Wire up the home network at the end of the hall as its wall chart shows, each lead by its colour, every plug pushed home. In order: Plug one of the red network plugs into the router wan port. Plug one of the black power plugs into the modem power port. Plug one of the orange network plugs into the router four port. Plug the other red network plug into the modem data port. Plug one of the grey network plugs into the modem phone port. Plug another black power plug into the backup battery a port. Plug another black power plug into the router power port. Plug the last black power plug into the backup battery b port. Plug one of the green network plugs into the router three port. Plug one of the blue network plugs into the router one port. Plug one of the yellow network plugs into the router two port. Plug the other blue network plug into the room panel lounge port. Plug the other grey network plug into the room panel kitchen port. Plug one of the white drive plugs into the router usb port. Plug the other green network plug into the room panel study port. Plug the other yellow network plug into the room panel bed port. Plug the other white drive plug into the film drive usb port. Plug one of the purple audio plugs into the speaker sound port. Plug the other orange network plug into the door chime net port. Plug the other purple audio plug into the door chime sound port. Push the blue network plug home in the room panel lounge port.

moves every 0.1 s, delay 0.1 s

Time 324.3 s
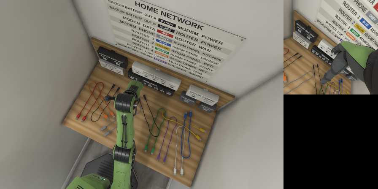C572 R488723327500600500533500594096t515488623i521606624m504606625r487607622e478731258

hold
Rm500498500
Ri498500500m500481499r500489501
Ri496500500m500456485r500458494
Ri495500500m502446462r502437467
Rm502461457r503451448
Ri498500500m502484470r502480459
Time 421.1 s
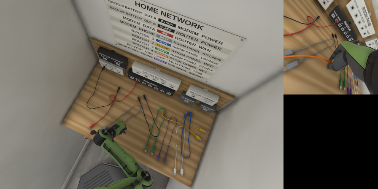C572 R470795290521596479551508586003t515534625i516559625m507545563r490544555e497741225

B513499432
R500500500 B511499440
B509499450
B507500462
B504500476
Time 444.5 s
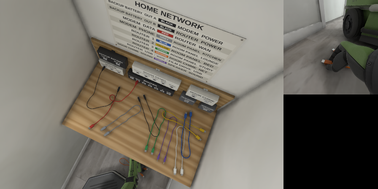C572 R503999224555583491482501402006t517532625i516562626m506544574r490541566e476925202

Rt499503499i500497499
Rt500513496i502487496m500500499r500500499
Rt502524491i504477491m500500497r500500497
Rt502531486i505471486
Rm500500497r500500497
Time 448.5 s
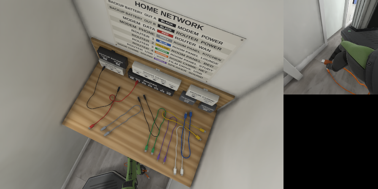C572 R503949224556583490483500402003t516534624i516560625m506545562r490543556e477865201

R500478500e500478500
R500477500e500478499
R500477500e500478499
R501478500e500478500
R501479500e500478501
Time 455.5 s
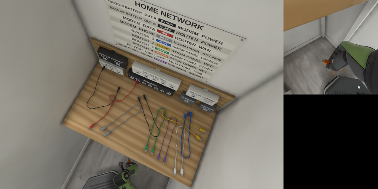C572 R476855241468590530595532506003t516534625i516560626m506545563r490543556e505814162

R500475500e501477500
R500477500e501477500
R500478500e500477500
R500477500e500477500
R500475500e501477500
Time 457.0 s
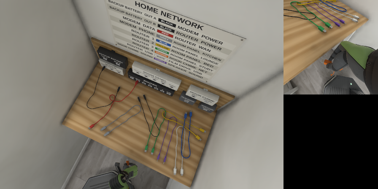C572 R476817241468590530595532506003t516534625i516560626m506545563r490543556e505777162

R500476500e501477500
R500477500e501477500
R500480500e500477499
R500485500e499479498
R500490500e500486499
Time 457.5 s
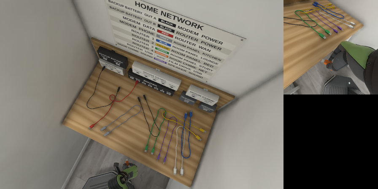C572 R476805241468590530595532506003t516534625i516560626m506545563r490543556e505764162

R500495500t503514496e500494500
hold
hold
hold
hold
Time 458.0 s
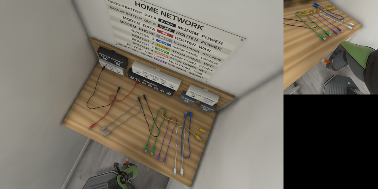C572 R477804241468590530595532506003t518534625i516560626m506545563r490543556e505760161

hold
hold
hold
Rt500514495
hold
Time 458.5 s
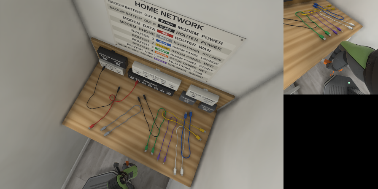C572 R477803241468590530595532506003t518534625i516560626m506545563r490543556e505761161

hold
hold
hold
hold
hold
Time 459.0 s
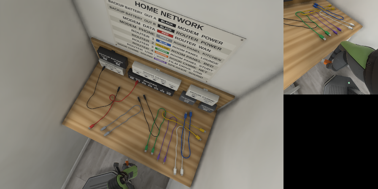C572 R477803241468590530595532506003t517534625i516560626m506545563r490543556e505760161

hold
hold
hold
hold
hold
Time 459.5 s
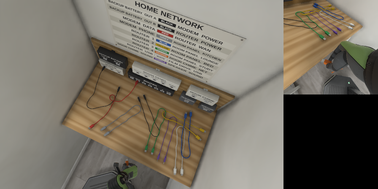C572 R477803241468590530595532506003t517534625i516560626m506545563r490543556e505761161

hold
hold
hold
hold
hold
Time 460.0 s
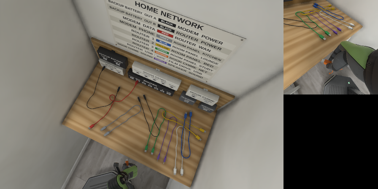C572 R476803241468590530595532506003t517534625i516560626m506545563r490543556e505761161

hold
hold
hold
hold
hold
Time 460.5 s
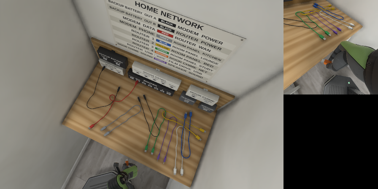C572 R476803241468590530595532506003t517534625i516560626m506545563r490543556e505761161

hold
hold
hold
hold
hold
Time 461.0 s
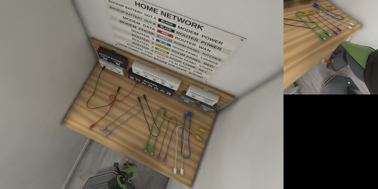C572 R476803241468590530595532506003t517534625i516560626m506545563r490543556e505761161

hold
hold
R501494505501500499500
R502487512503500498500
R504479520504500497500
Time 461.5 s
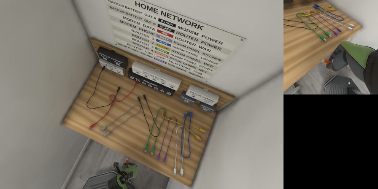C572 R477802243468590531595531507003t517534625i516560626m506545563r490543556e505761162

R506473525506501496500
R509465532508502495500
R513458536509503494500t502513496
R515454539511504493500
R516454540512503493500
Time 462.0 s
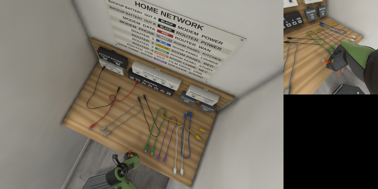C572 R482784259478587544597521507003t517534625i516560626m506545563r490543556e509760177

R516454539514501493500
R516453537514498492500
R515451536515494491500
R514450536515492489500
R516452537514492488500t501515495i502483493
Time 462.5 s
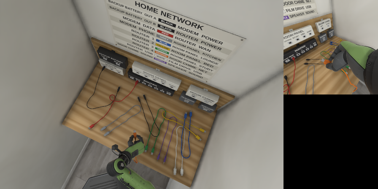C572 R490759280487576564599504514003t518534625i516560626m506545563r490543556e518751196

R518454538512494488500
R519455538512495489500
R520455538512496491500t500519494i503482493
R520454537513498493500t501522492i504479491
R520453536513499496500t501525491i505476490
